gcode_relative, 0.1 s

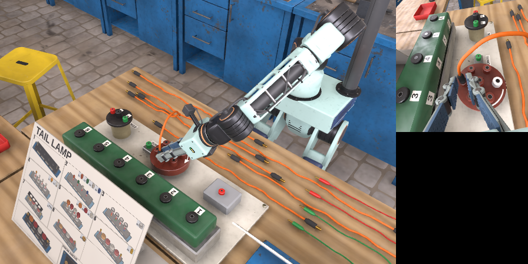R 610 -121 105, 18 -69 -70, -97 -26 1, 21. Base. Camera 1143 438 905, -57 -47 -68, -65 76 2

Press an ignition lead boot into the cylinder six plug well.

G91 G1 X-7.6 Y3.0 Z11.9 A-0.2 B2.1 C1.9 S20.9
